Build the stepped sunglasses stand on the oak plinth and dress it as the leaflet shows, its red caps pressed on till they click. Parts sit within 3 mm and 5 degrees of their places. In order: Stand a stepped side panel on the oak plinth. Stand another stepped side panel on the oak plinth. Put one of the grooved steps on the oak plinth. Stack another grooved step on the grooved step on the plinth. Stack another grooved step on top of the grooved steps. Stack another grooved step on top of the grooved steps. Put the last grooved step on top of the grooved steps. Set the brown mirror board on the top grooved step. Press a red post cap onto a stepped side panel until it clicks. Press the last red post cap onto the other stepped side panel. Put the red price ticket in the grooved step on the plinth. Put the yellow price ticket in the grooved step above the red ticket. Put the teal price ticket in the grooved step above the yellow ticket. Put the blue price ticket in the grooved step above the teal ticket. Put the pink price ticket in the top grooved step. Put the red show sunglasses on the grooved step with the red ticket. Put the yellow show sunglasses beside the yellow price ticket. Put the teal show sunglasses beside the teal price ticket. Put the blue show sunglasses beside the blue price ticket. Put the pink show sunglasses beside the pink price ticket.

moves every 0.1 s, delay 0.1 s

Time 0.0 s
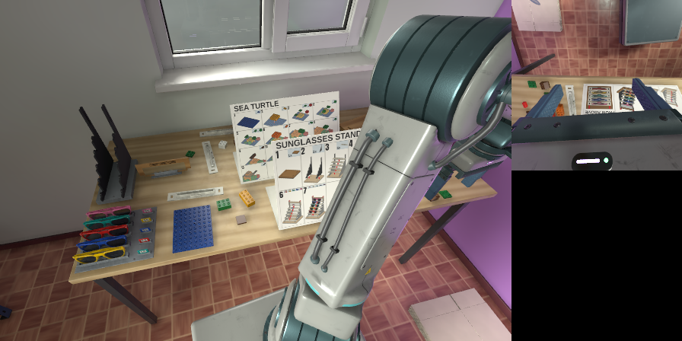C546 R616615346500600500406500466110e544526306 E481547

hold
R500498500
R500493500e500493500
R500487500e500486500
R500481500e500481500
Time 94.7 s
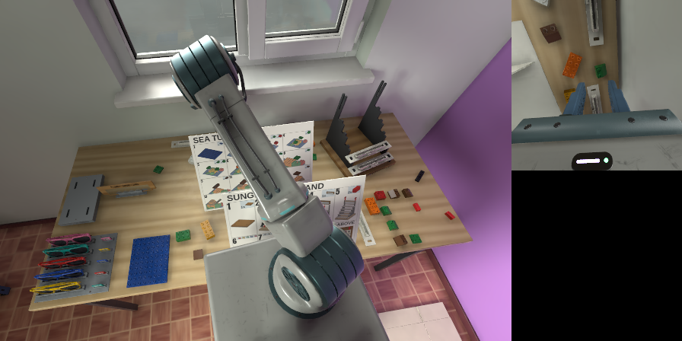C557 R463686423498597525489475596035e474571344 E486557

R449522502
R450522502
R450522502
R453523503
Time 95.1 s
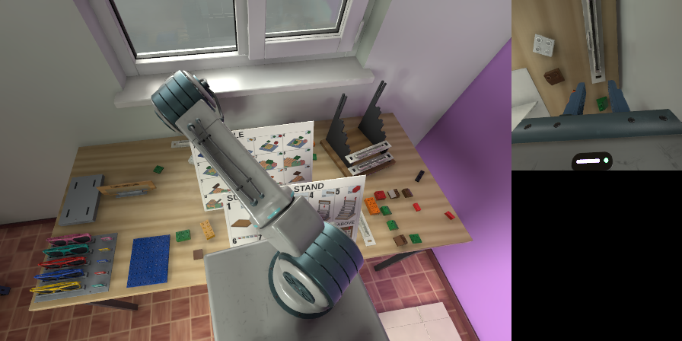C557 R441696423498597525489475596035e463588342 E486557

R464523503
R479520503
R491512502
hold
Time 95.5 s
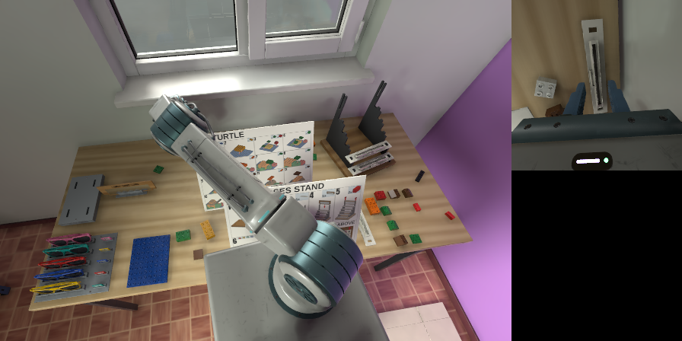C557 R428705424498597525489475596035e460601342 E486557

hold
hold
hold
hold
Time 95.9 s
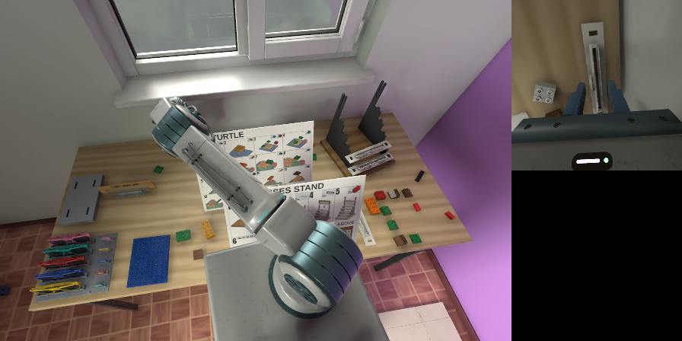C557 R427705424498597526489474596035e460601342 E486557

R500499501
hold
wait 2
R501512502
R502524504500499500500
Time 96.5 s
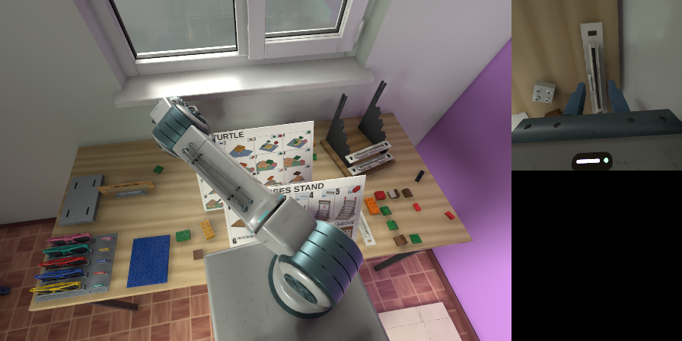C557 R427705425497597526489474596035e460603342 E486557

R502526505
R501519504
R501510502
R500504501
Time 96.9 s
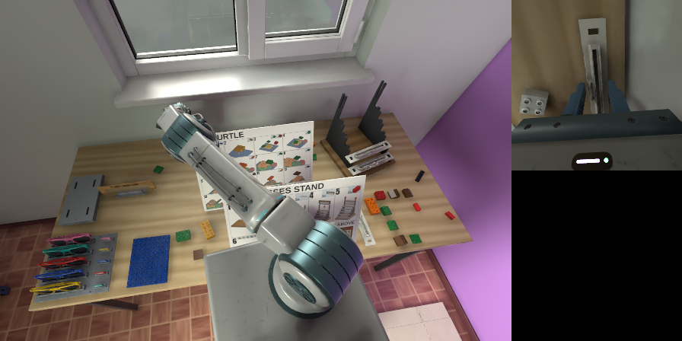C557 R428715427497597525489474596035e462611345 E486557

hold
hold
R500500500500500501465
hold
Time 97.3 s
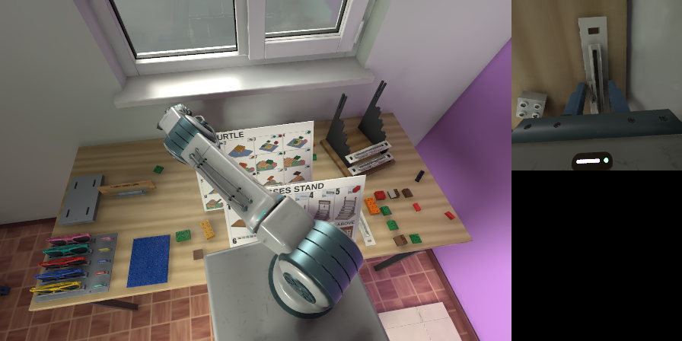C557 R428715427497597526489474596035e462612345 E486557

R500499500500500500500
hold
hold
hold
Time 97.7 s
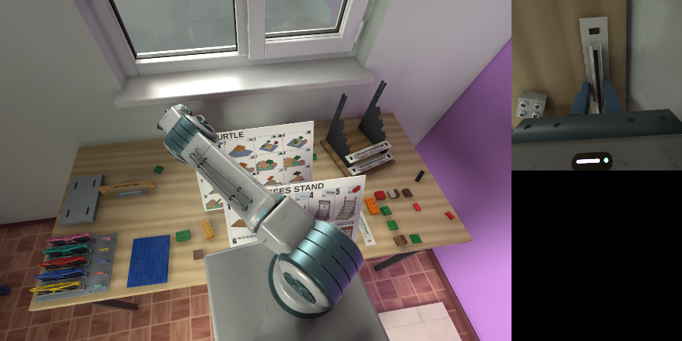C557 R428715427497597525489474596021e462612345 E486557

R501493500
R501486500
R501483499
R502484499
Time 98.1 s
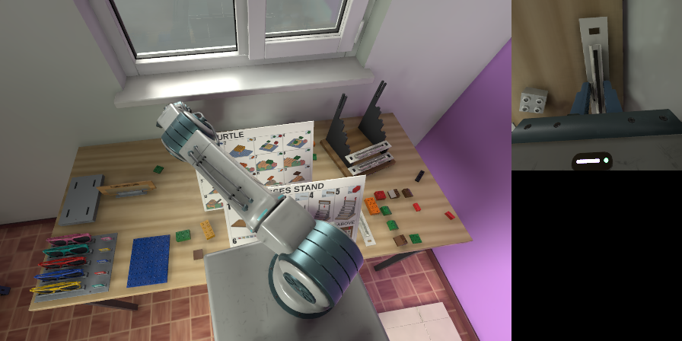C557 R428711427497597526489474596021e462607344 E486557

R507485497
R514484495
R523478492
R531472490500499500500
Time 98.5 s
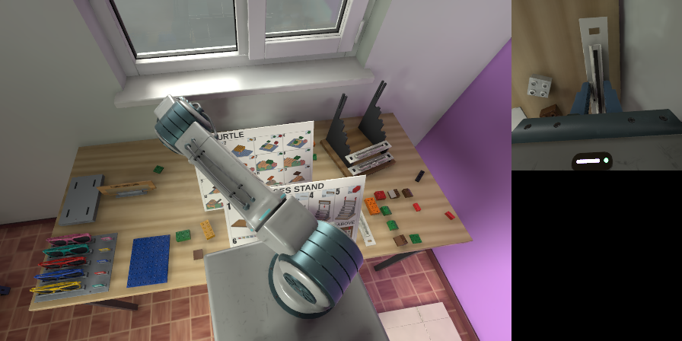C557 R436702424496597526488474596021e462595343 E486557

R538468488500498500500
R543467489499497499500
R545467489499497499500
R546468491499497500500
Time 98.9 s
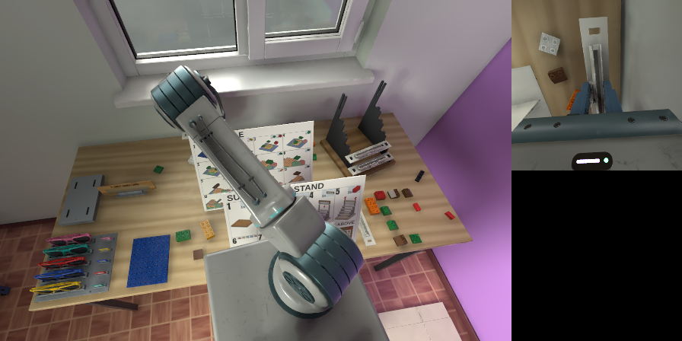C557 R451689420496597526485474595021e470573342 E486557

R546469491
R547469492500498500500
R547470493500497499500
R548470494499497499500
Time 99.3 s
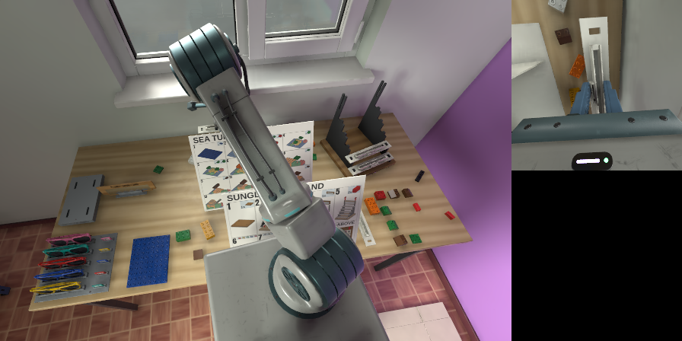C557 R471676417495596526481474595021e484556341 E486557

R549471494499497500500
R549472494500497500500e541471495
R549473494500497500500e540474493
R549473495
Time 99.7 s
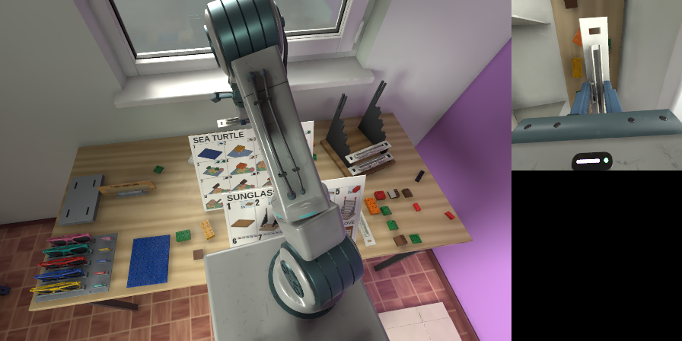C557 R492664414494597525476474594021e501544338 E486557

R550474495499498500500
R550475495500497500500
R551477495500497500500
R551477496500497500500
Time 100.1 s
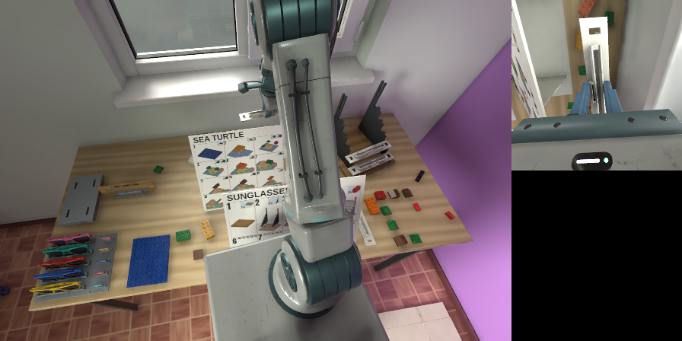C557 R514653412492597525473474593021e515536334 E486557

R551479496499497500500
R553480496499497500500
R554482496500497500500
R554484496
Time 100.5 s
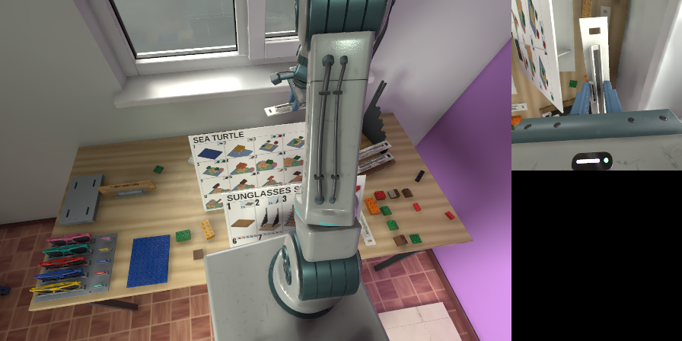C557 R540643410491597524468474591021e528532330 E486557

R554486496500498499500
R554489497500497499500
R555493497500497500500
R556498497500497500500
